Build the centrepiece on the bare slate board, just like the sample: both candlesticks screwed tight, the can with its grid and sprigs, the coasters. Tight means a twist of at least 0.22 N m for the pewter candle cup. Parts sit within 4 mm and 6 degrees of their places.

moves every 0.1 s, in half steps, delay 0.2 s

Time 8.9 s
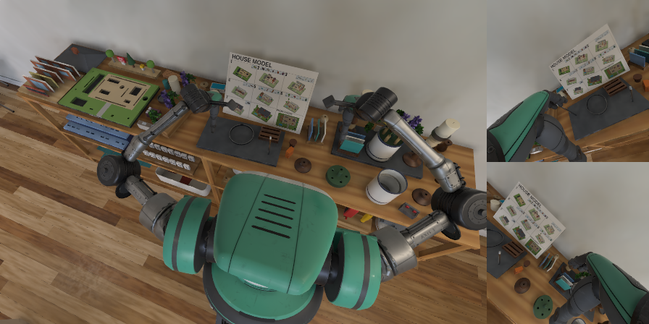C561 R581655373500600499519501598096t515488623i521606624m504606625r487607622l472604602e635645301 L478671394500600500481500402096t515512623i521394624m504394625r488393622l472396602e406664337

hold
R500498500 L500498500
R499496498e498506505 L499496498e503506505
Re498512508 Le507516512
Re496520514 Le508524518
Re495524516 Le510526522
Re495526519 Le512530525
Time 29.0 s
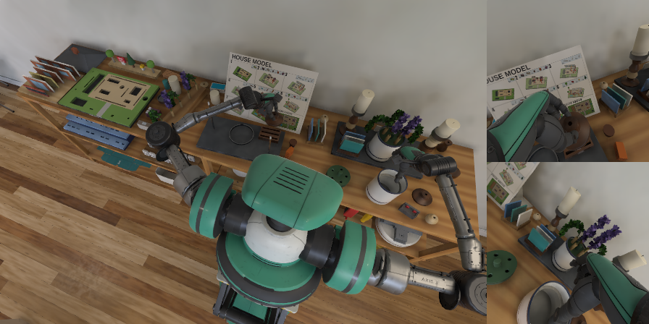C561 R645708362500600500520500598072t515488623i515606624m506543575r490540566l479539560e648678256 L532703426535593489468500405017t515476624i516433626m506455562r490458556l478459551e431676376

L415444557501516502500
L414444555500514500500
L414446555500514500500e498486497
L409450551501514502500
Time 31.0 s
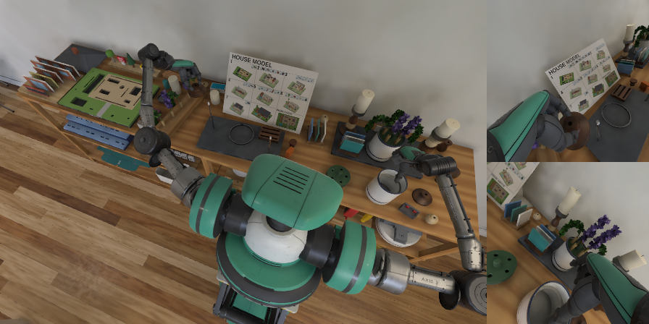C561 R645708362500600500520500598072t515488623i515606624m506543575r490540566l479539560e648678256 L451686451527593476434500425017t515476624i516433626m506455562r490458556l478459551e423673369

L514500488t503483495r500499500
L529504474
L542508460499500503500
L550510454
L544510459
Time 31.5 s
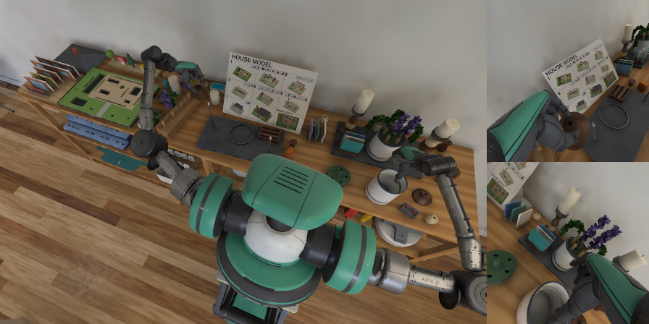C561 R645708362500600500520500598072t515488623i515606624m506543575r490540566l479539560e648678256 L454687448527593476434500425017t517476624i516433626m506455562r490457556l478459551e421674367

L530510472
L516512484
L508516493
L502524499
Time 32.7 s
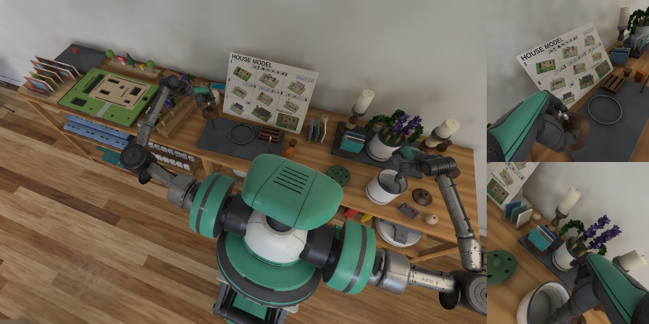C561 R645708362500600500520500598072t515488623i515606624m506543575r490540566l479539560e648678256 L463714440526594476433499425017t516475624i516433626m506455562r490457556l478459551e412680355

L497588499
L497580499
L500566500t501484496
L500544500
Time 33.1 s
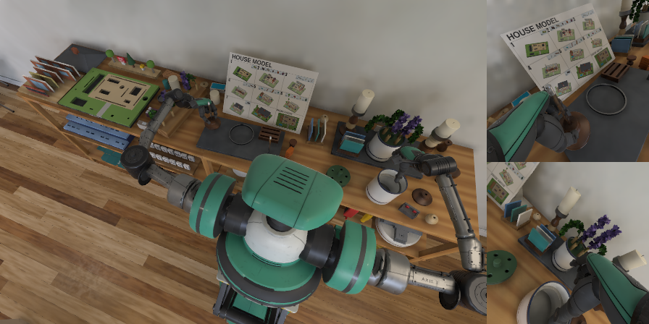C561 R645708362500600500520500598072t515488623i515606624m506543575r490540566l479539560e648678256 L463732440526593476433500425017t516475624i516433626m506455562r490457556l478459551e411682354

L499522498
hold
L499502498
hold
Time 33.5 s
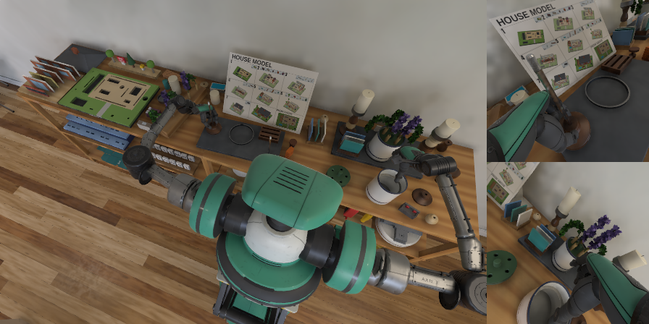C561 R645708362500600500520500598072t515488623i515606624m506543575r490540566l479539560e648678256 L463740440526593476433500425017t516475624i516433626m506455562r490457556l478459551e412683355

hold
R511502496501500502500t500503501i500498501 Lt500488497i501513496
R526506492500500504500t500508501i500492501 L500496500t500496499i500505499
R547514485500500509500t500511501i500488501 Lt500501500i500499500
R567522481502500512500t500512500i500489500 L498494501i501499500
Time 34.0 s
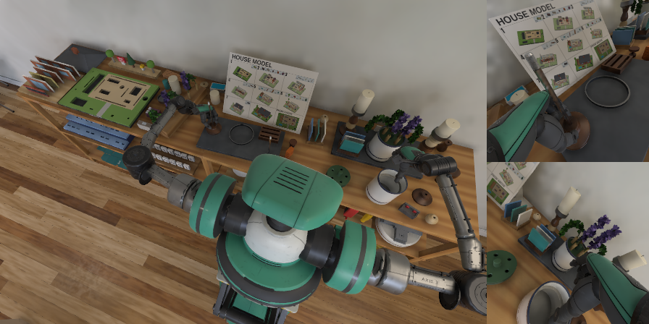C561 R646709362500600500520500598071t515488623i516605624m506543575r490540566l479539560e648679255 L463740440526593476433500425017t516476624i516433626m506455562r490457556l478459551e412683355

R586528474504500516500t500512500i500493499 L493490504t501502500i501498500
R596530471505500518500t500512500i500492499 L489480509t500502500i500498500
R601530471504500519500t500507500i500495500 L480466521t500506500i500494500m500501502r500501501l500501501
R601532471504500519500t500505500i500494500 L474454531t499506500i499493500m500501506r500502504l501502503
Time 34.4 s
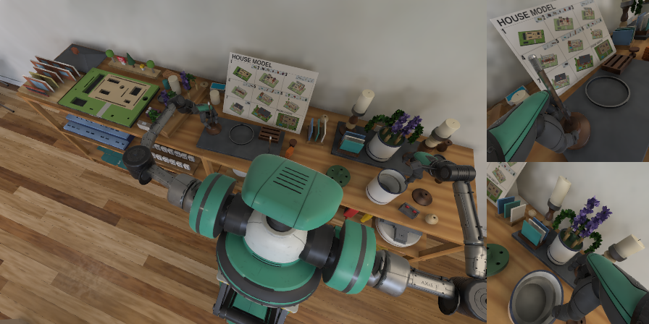C561 R659713358491600501520500598049t515503624i516591625m506543575r490540566l479539560e646679251 L462739440526593476433499425019t516477624i516431626m506455562r490457556l478459551e412683355

R599532472503500517500t500504500i500495500m500500499 L481444540l501502505e519492530
R599532472504500516500t500514499i500486499m500500497r500501498l500500498 L500438544m500500506r500501507
R595534474503500517500t500503500i500496500m500500499r500501500l500500499 L530432545501502502500m500500506
R586538474503500517500t500497500i500503500m500500501l500500501 L556438542501504502500r500500504l500500502
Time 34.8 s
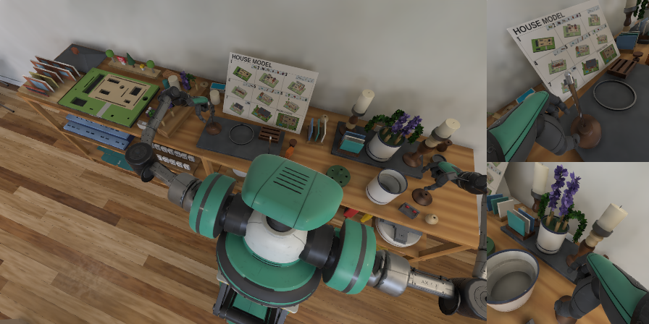C561 R679719352478597504520500598037t515511624i516583625m506543575r490540566l479539560e647680253 L458730446526593476433499425028t516483624i515424626m507456567r490459559l479461554e414682359

R565538482502500512500r500500501l500500501 L573442537500504500500m500501503r500500502l500500502
R543538487502502508500m500500501 L581450526500504500500m500500502r500500502
R518532492 L583460504500504500500l500500502
R504524495 L581470482500504500500
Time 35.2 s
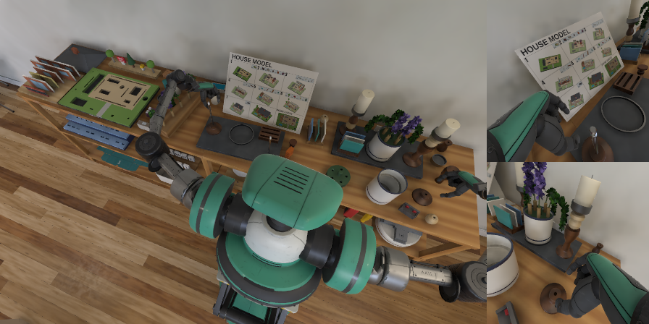C561 R696727347466594506519500598035t515513624i515581625m506543574r490541566l479539560e649681262 L468717455525594475432499427029t515484624i515423626m506456573r490459565l478461557e423681369

L582484458502504499500
R497502499500500500500 L584492441502504499500l501500501
L583500431499504498500e480498481
R500500500 L583500431499504498500e484494484
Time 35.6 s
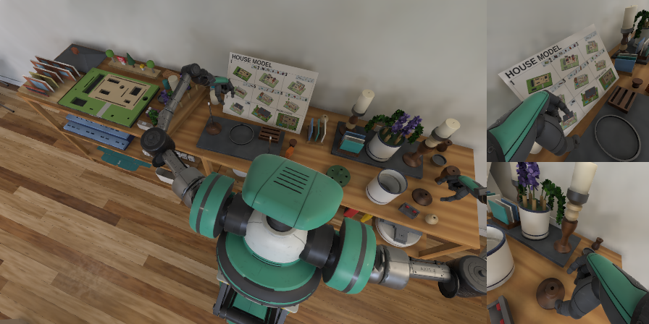C561 R698732346465593507520500598036t515511624i515582625m506543574r490540566l479539560e650681264 L485711452524594475430499429029t515484624i515423626m506456574r490459566l478461559e425680371

L577500436
L567500444499504498500
L548498459
L528500473
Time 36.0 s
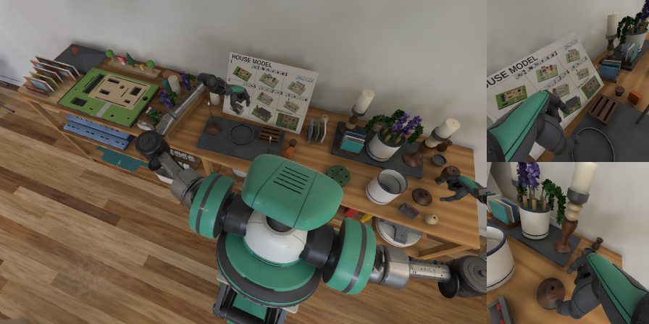C561 R698732346465593507520500598036t515511624i516582625m506543574r490540566l479539560e650682264 L502711438524594475428500431029t515484624i515423626m506456574r490459566l479461560e422679368

L514500488
hold
hold
hold
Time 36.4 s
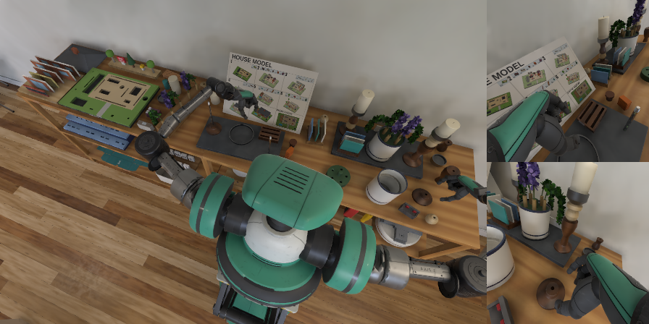C561 R698732346465593507520500598036t515511624i516582625m506543574r490540566l479539560e650682264 L509711432524594474427500431029t515484624i515423626m506456574r490459566l479461560e422679368

R496508500
R490520503
R484536504
R481544506
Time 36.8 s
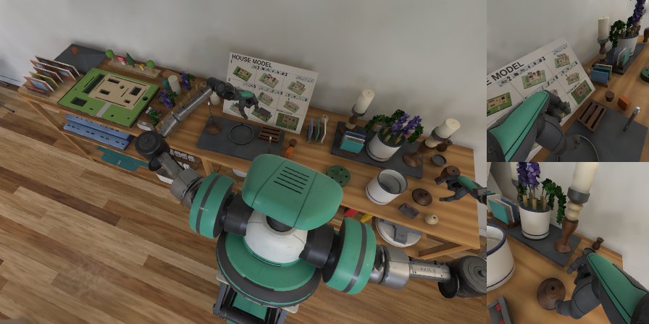C561 R698733346465593507520500598036t515511624i515582625m506543574r490540566l479539560e650682264 L509711432524593474427500432029t515484624i515423626m506456574r490459566l479461560e422679368

R481548504
R483542503
R488532502
R492520502
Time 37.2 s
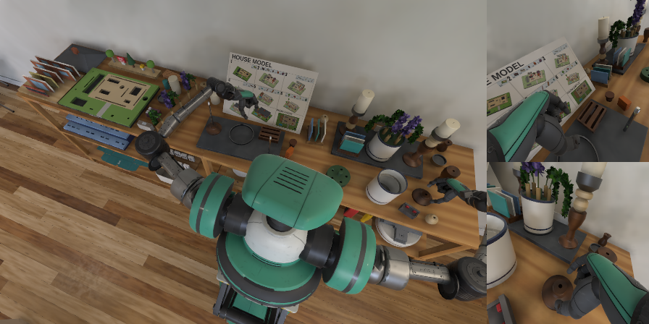C561 R694742347465593507520500598036t515511624i515582625m506543574r490540566l479539560e650683263 L509711432524593474427500432029t515484624i515423626m506456574r490459566l479461560e422679368

R496510500
hold
hold
R500498500
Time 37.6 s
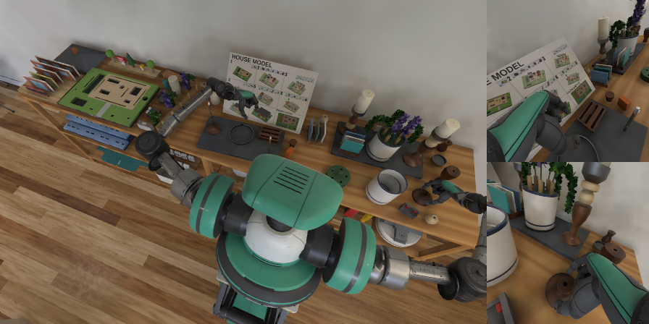C561 R692746347465593507520500598036t515511624i515582625m506543574r490540566l479539560e649683263 L509711432524593474427500432029t515484624i515423626m506456574r490459566l479461560e422679368

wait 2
Rt500506500i500495500
hold
Rt500506500i500495500
Rt500504500i500495500
Rt500503500
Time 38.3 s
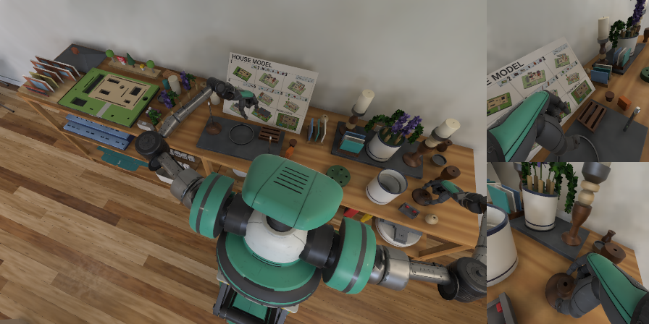C561 R692746347465593507520500598031t515515624i516579625m506543574r490540566l479539560e649683263 L509711432524593474427500432029t515484624i515423626m506456574r490459566l479461560e422679368

Rt500503500i500496500
Rt500504500i500496500
Ri499496500
Rt499504500i499496500
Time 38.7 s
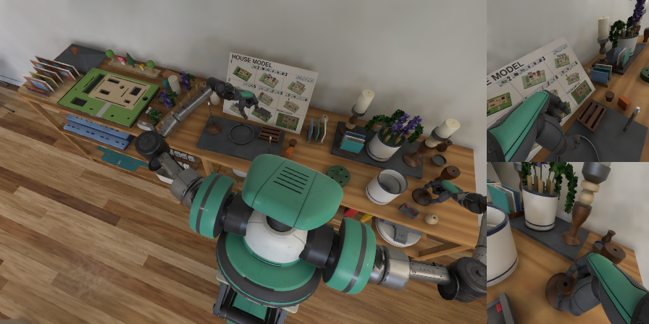C561 R692746347465593507520500598024t515519624i516574625m506543574r490540566l479539560e649683263 L509711432524593474427500432029t515484624i515423626m506456574r490459566l479461560e422679368

Rt500504500i500496500
Rt500504500i500501500
Rt500503499i500496499
Rt500509498i501489498m500500497r500500497l500500498
Rt501515496i502482496l501500497
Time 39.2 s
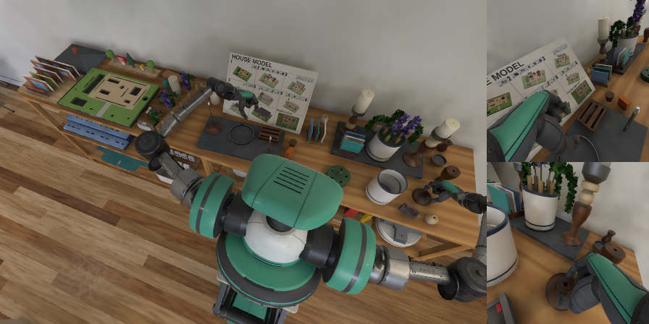C561 R692746347465593507520500598019t515523625i515571625m506543574r490540566l479539560e649683263 L509711432524593474427500432029t515484624i515423626m506456574r490459566l479461560e422679368

R500494500t501516496m500500497r500500497
R500484500t501518496i502483496m500500497r500500497l501501497
R496466500502498499500m500500497r500500497
R490444503m500500497r500500497l500500498
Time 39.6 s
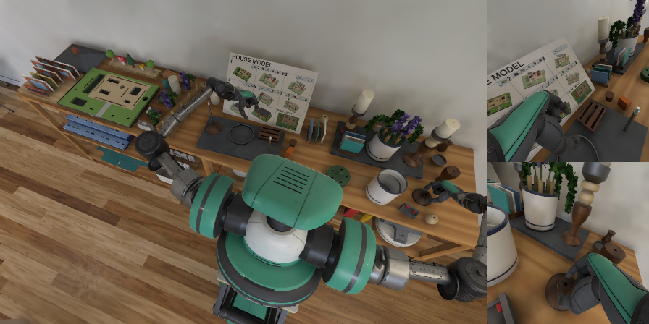C561 R692746347465593507520500598016t515524624i515568625m506543571r490540563l479539557e649683263 L509711432524593474427500432029t515484624i515423626m506456574r490459566l479461560e422679368

R481424506500498500500i503483495m500500497r500500497l500500498
R469408510498496501500
R459400514500494500500m500500497r500501497l500501498
R454396517500494500500
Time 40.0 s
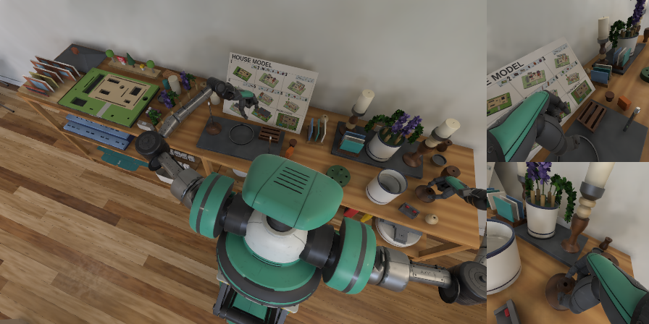C561 R691735348465593507519500598016t515525624i515569625m507543568r490540560l479540554e649682260 L509711432524593474427500432029t515484624i515423626m506456574r490459566l479461560e422679368

R453396518500494500500
R453394518500494500500m500501498r500501499l500501499
R451396519500494500500
R451400519499494503500
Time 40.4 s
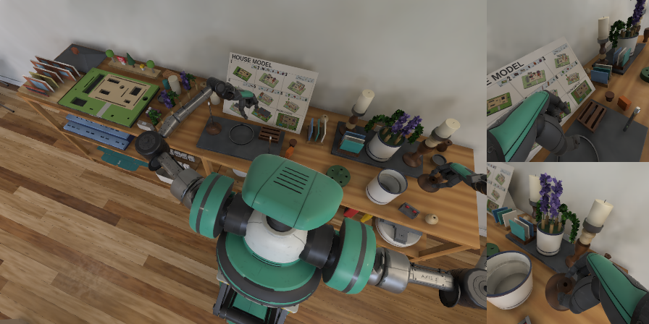C561 R682714351465594506515500599016t515525624i515568625m507543565r490541557l478541552e648679258 L509711432524593474427500432029t515484624i515423626m506456574r490459566l479461560e422679368

R444414523499492503500t502517495m500501499r499501499l500501499
R432432527500492500500e504486519
R416458531500494500500e501488511
R405480535500494500500e500492504 L499498498
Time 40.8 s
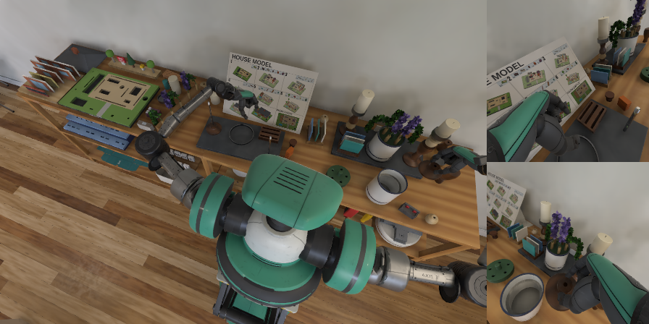C561 R671694356464593504511500599017t515525624i515568625m507545563r490542557l478542551e649678261 L509711432524593474427500432029t515484624i515423626m506456574r490459566l479461560e422679368

R395498538500494500500e502498508
R393502542501494502500e502496512 Le498500501
R393506542501494502500
R393504542501494502500
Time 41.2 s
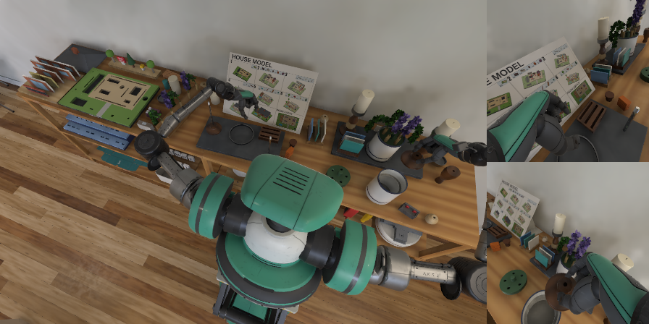C561 R652689363465594502506500600017t516525624i515568625m507545563r490542556l478542551e649676263 L509711432524593474427500432029t515484624i515423626m506456574r490459566l479461560e422678368

R392504540500492500500
R392504540500492500500e505490541
R392506540500494500500e503486546
R392504540501494502500e501484550
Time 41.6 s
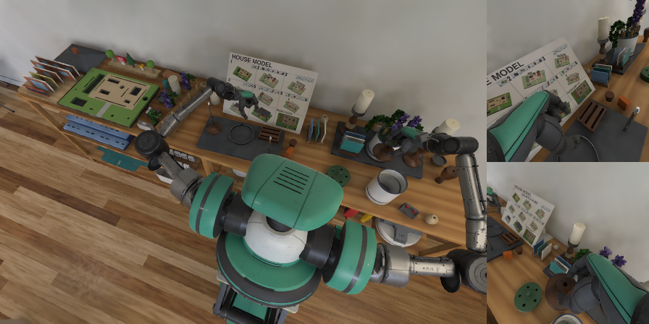C561 R630690372464593500501500600017t516525624i515568625m507545563r490542556l478542551e650675269 L509711432524593474427500432029t515484624i515423626m506456574r490459566l479461560e422678368

R393506542501494502500
R393502542501494502500
R392504540500494500500
R392504540502494499500e485480575
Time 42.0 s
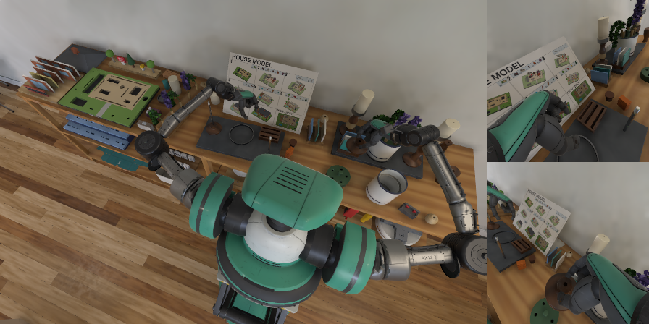C561 R607691381464593499497500600017t516525624i515568625m507545563r490542556l478542551e650672280 L509711432524593474427500432029t515484624i515423626m506456574r490459566l479461560e422679368

R392506540502494499500e479476576
R393504542501494502500
R393502542501494502500
R394506539
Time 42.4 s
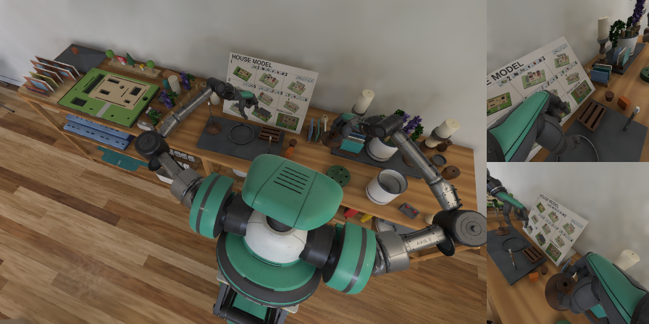C561 R584692389465594497492500600017t516525624i515568625m507545563r490542556l478542551e647668296 L509711432524593474427500432029t515484624i515423626m506456574r490459566l479461560e422679368

R394506539500496500500e455482578
R396508540500494500500e448480575
R410512535503494501500
R430522526503496501500
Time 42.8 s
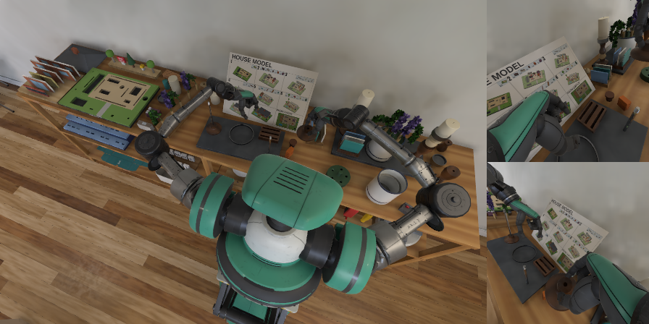C561 R562694398464593495488500599017t516525624i515568625m507545563r490542556l478542551e639664314 L509711432524593474427500432029t515484624i515423626m506456574r490459566l479461560e422679368

R457524517
R480522509
R494514501
R499508498
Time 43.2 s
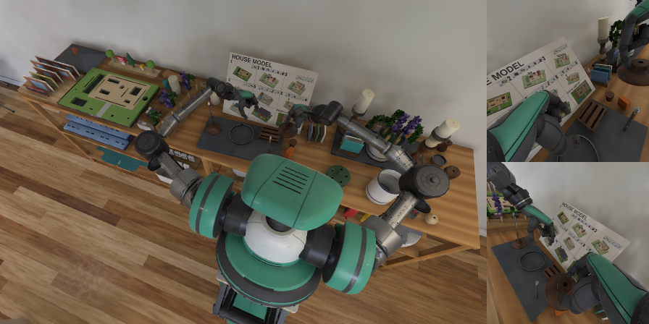C561 R547698404465593495485500599017t516525624i515568625m507545563r490542556l478542551e630664325 L509711432524593474427500432029t515484624i515423626m506456574r490459566l479461560e422679368

hold
hold
R500498500
hold
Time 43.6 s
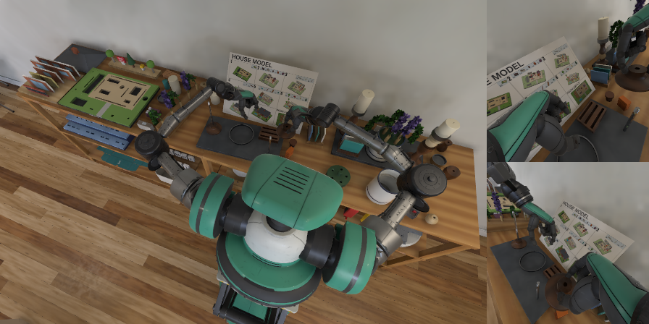C561 R546700405464593495485499599017t516525624i515568625m507545563r490542556l478542551e630665325 L509711432524593474427500432029t515484624i515423626m506456574r490459566l479461560e422679368

hold
hold
R500496500
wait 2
R499500498
R496500497
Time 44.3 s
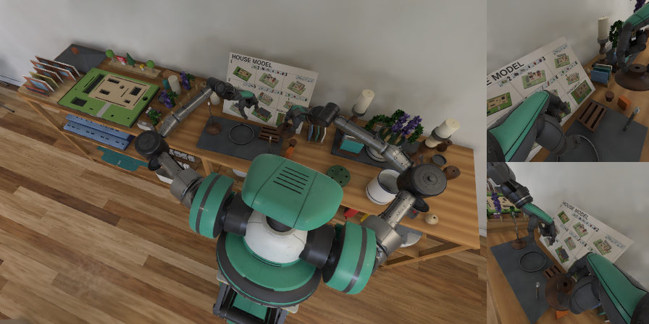C561 R546699405464593495485499599017t516525624i515568625m507545563r490542556l478542551e630664326 L509711432524593474427500432029t515484624i515423626m506456574r490459566l479461560e422679368

R484502495
R467504494498500501500
R448510490e475488521
R439512489498500501500
R446514489
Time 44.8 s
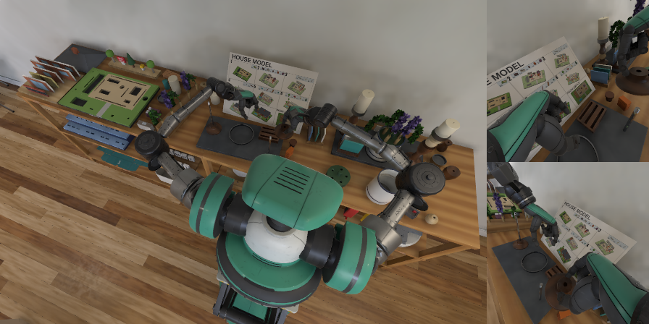C561 R542700404464593495485500599017t516525624i515568625m507545563r490542556l478542551e628664327 L509711432524593474427500432029t515484624i515423626m506456574r490459566l479461560e422679368

R461514492
R478516494
R489518497
R496522500
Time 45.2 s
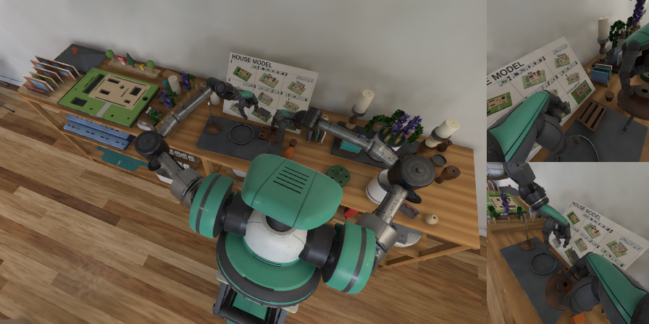C561 R532703402464593494485501599017t516525624i515568625m507545563r490542556l478542551e623663331 L509711432524593474427500432029t515484624i515423626m506456574r490459566l479461560e422679368

R497530499
R500548500
R502568499e504522503
R502580499
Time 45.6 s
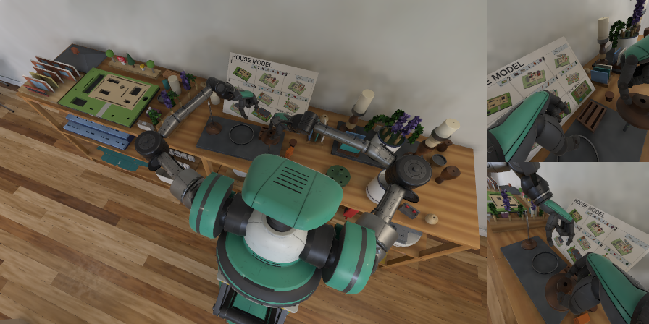C561 R530708402464593494485500599017t516525624i515568625m507545563r490542556l478542551e623665333 L509711432524593474427500432029t515484624i515423626m506456574r490459566l479461560e422679368

R500584500
R499586498
R500584500
R502574499e495532507
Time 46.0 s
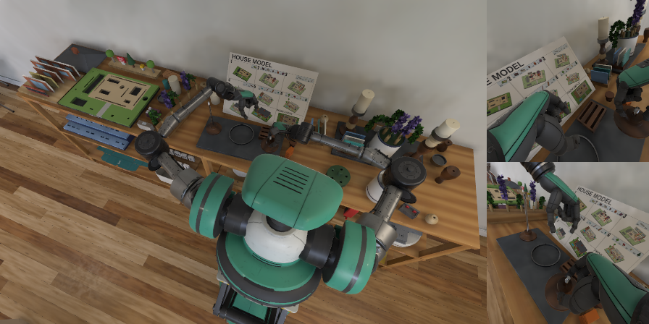C561 R530724402464593494485501599017t516525624i515568625m507545563r490542556l478542551e623671334 L509711432524593474427500432029t515484624i515423626m506456574r490459566l479461560e422679368

R502560499
R500536500
R500518500
hold
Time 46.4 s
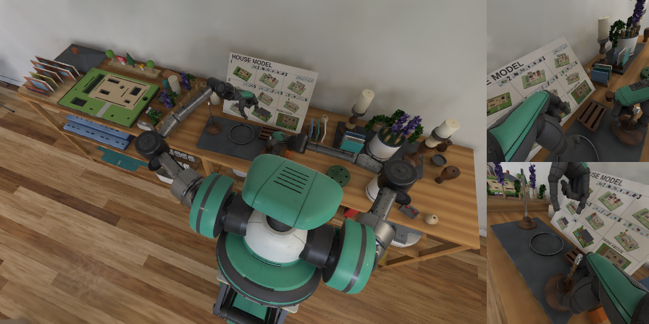C561 R530739402464593494485501599017t516525624i515568625m507545563r490542556l478542551e622678335 L509711432524593474427500432029t515484624i515423626m506456574r490459566l479461560e422679368

hold
hold
Rt500513497i501488497
R500502500t500505499i500496499
R500500500t500499500i500501500
